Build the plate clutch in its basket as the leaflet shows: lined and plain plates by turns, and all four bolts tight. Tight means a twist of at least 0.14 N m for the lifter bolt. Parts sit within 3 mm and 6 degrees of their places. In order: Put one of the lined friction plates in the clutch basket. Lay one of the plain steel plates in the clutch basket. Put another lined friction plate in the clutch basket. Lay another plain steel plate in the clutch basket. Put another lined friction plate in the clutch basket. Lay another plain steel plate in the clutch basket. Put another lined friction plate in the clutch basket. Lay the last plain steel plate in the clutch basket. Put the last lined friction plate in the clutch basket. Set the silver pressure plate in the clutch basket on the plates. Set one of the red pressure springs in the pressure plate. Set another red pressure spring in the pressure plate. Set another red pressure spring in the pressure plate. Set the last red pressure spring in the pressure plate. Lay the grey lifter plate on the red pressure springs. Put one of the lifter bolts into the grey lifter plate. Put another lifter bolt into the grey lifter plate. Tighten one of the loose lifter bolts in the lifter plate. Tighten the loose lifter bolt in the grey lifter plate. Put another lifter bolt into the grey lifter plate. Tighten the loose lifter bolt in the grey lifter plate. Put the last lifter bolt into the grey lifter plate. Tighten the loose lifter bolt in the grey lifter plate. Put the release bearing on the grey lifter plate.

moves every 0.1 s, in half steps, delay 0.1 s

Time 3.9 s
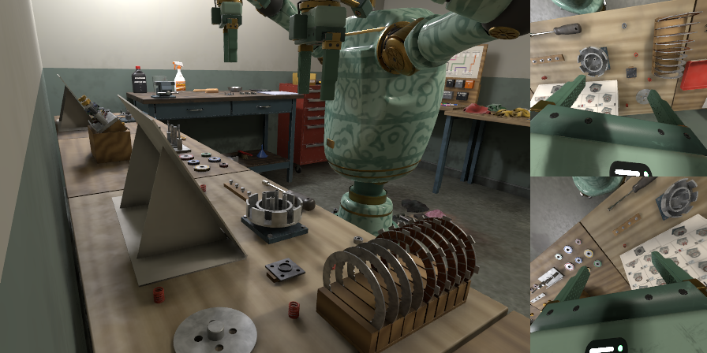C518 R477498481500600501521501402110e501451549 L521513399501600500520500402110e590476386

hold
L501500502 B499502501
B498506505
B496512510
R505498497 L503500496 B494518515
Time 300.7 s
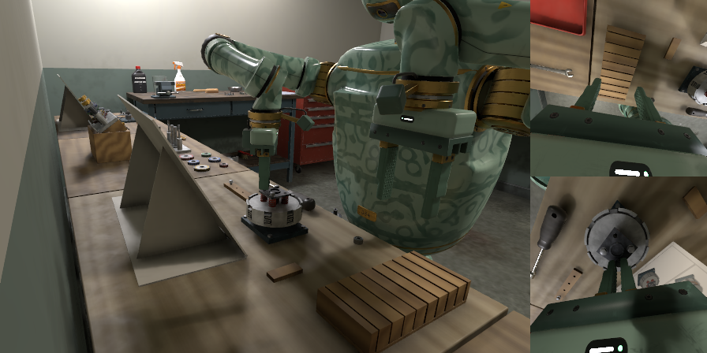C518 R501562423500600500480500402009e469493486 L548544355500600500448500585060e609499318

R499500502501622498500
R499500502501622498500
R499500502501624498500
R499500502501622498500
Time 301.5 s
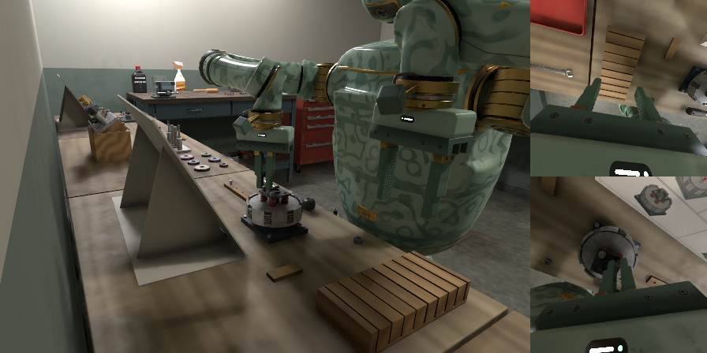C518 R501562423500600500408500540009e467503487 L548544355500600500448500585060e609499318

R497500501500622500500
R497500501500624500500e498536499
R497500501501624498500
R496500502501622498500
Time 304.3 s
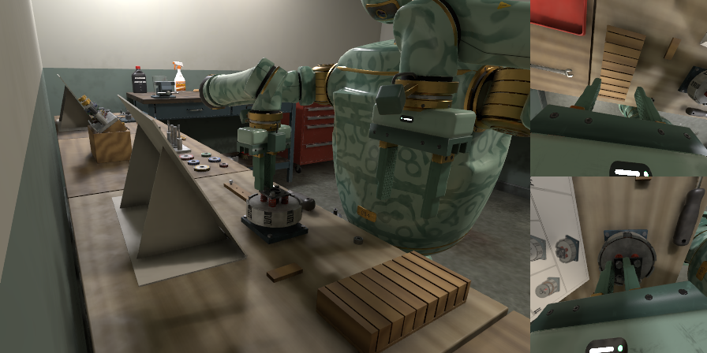C518 R501562423500600500567500574017e467518486 L548544355500600500448500585060e609499318

R502498501499388502500
R500498500499378502500
R500498500499378502500
R500498500499376502500
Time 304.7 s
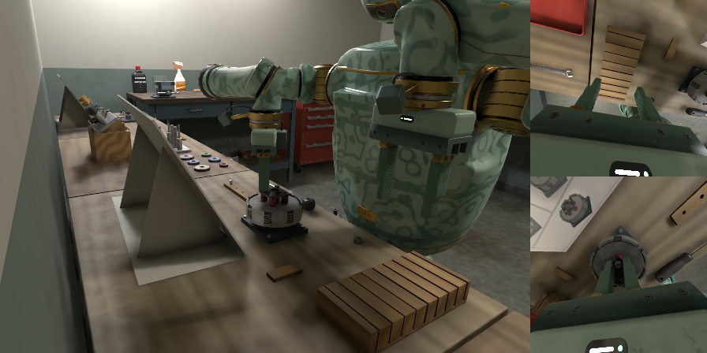C518 R501562423500600500492500600017e467511487 L548544355500600500448500585060e609499318

R502498501499378502500
R502498501500378500500
R502500501500378500500
R500500500499378502500
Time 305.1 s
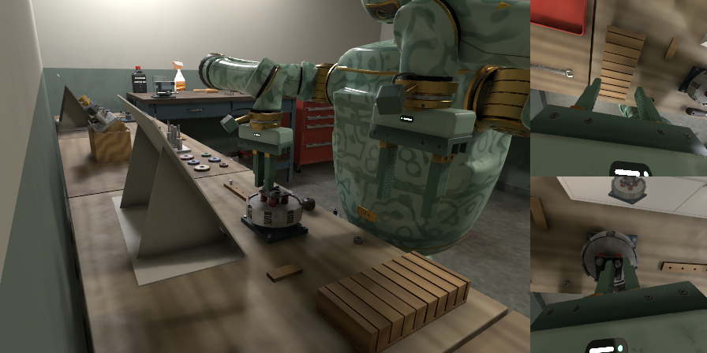C518 R501562423500600501418500557017e467505487 L548544355500600500448500585060e609499318

R500498500499378502500
R502498501499376502500
R502498501500378500500
R502498501500378500500
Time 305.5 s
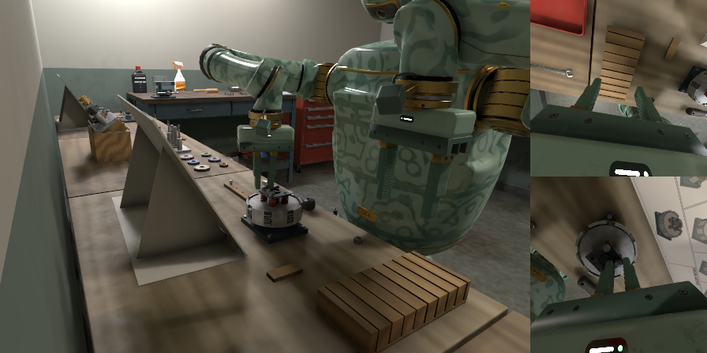C518 R501562423499600500404499471017e468499486 L548544355500600500448500586060e609499318

R500498500499378502500
R500498500499376502500
R500500500500378500500
R502500501500378500500
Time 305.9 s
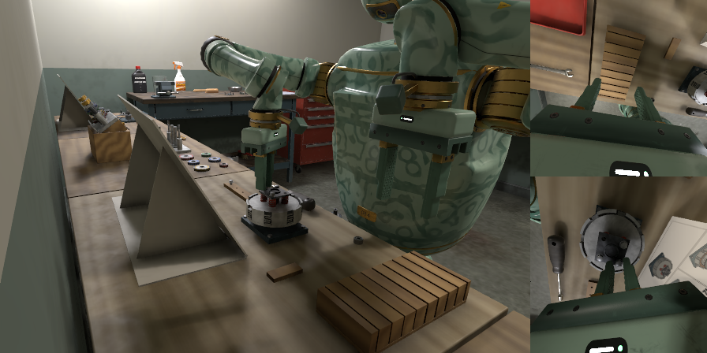C518 R501562423500600500462500408017e469494486 L548544355500600500448500586060e609499318

R502498501499378502500
R502498501499378502500
R502498501499378502500
R500500500500378500500
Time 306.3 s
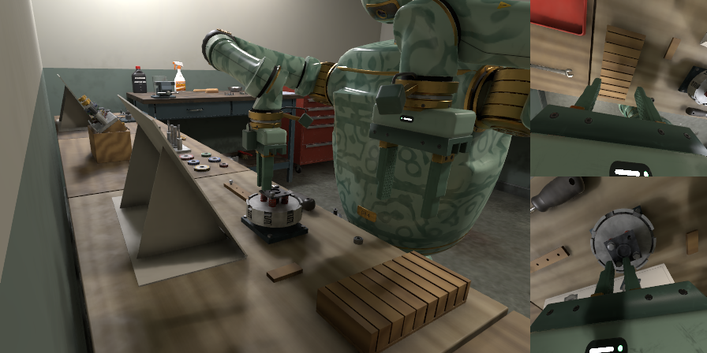C518 R501562423500600500547500412017e470490486 L548544355500600500448500585060e609499318

R500500500500386500500
R500498500499426502500
hold
R502498501500496500500
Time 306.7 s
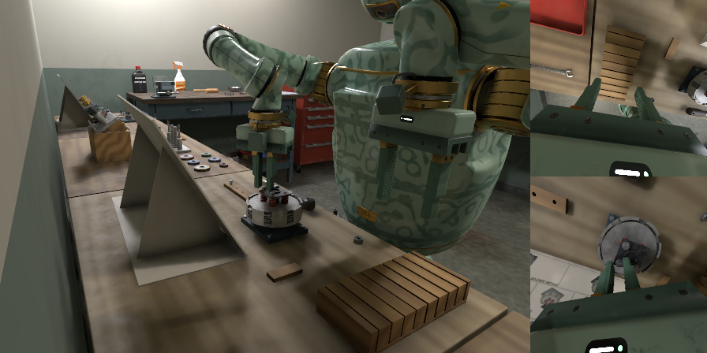C518 R501562423500600500591500459017e470488486 L548544355500600500448500585060e609499318

hold
hold
R500500500500506500483
R500500500500516500500
R499500502500542500500
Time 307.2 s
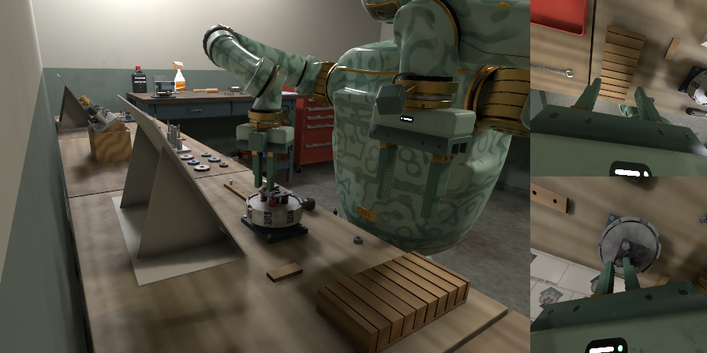C518 R501562423501600500591499458010e470488486 L548544355500600500448500585060e609499318

R499500502500570500500
R499500502501594498500
R499500502501612498500
R499500502501622498500
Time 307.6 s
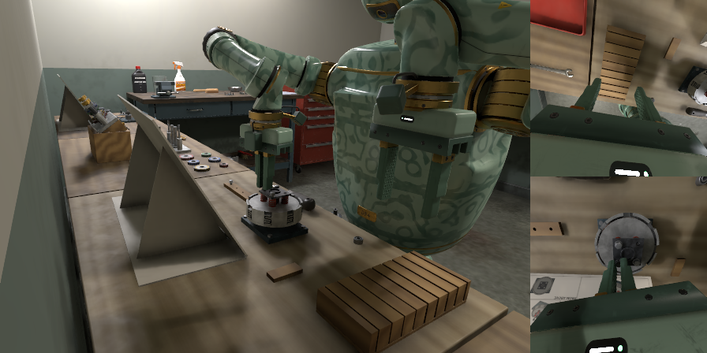C518 R501562423500600500563500422009e470489486 L548544355500600500448500585060e609499318

R499500502501622498500
R499500502501624498500
R499500502501624498500
R499500502501624498500
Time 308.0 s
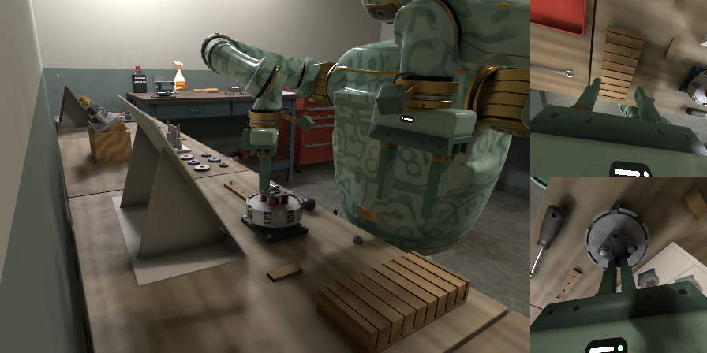C518 R501562423500600500480500402009e469493486 L548544355500600500448500585060e609499318

R499500502501622498500
R499500502501622498500
R499500502503622499500
R499500502503622499500
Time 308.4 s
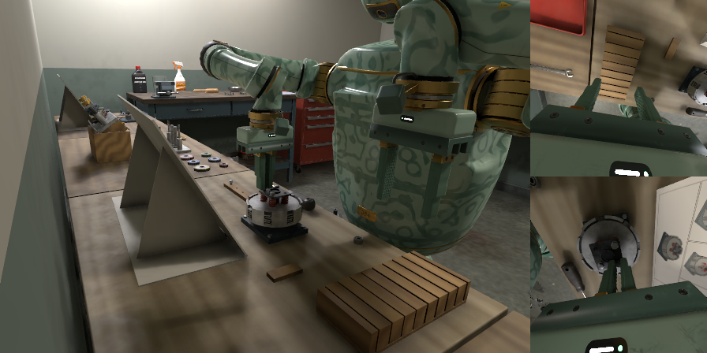C518 R501562423500600500411500454009e468497487 L548544355500600500448500585060e609499318

R499500502500622500500
R499500502500624500500
R499500502501624498500
R499500502501622498500
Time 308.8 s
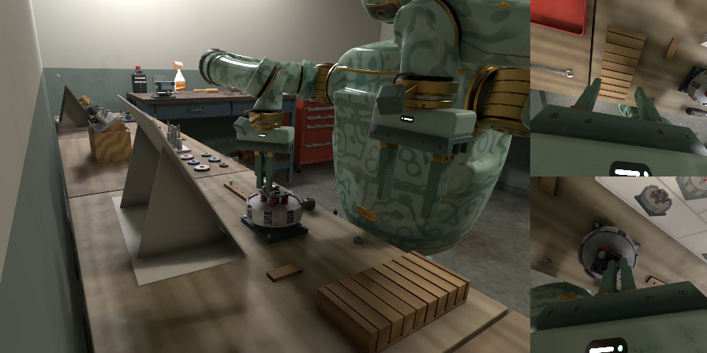C518 R501562423500600500408500540009e467502487 L548544355500600500448500585060e609499318

R499500502501624498500
R499500502501622498500
R499500502501624498500
R498500503501622498500
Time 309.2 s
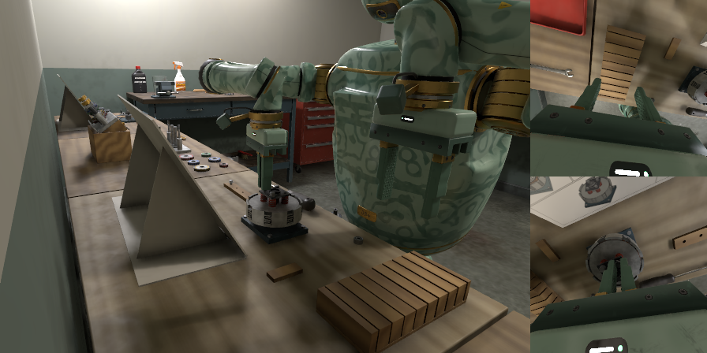C518 R501562423500600500473500596009e467509487 L548544355500600500448500585060e609499318

R498500503503622499500
R498500503503622499500
R498500503503614499500
R498500503500574500500
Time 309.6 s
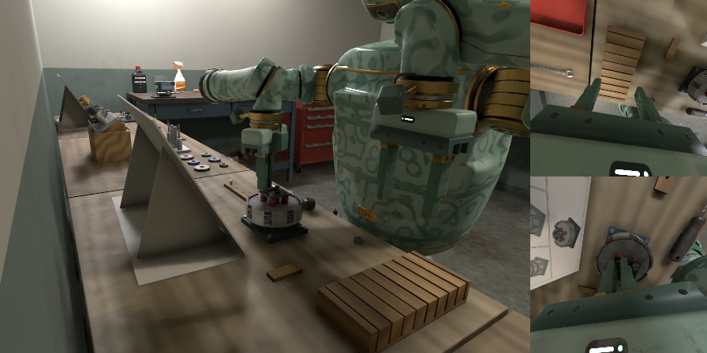C518 R501562423500600500558500582009e467515486 L548544355500600500448500585060e609499318

hold
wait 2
R499500502500500500500
hold
hold
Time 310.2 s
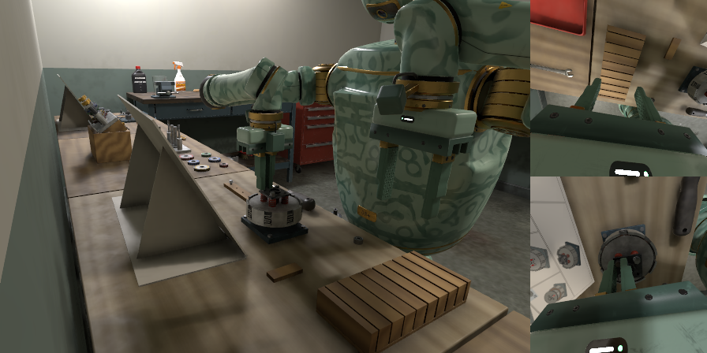C518 R501562423500600499581500558009e467518486 L548544355500600500448500585060e609499318

hold
R500500500500500500500
hold
hold
hold
R500500500500500500500
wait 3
R499500502500494500510
R498500503502482501508
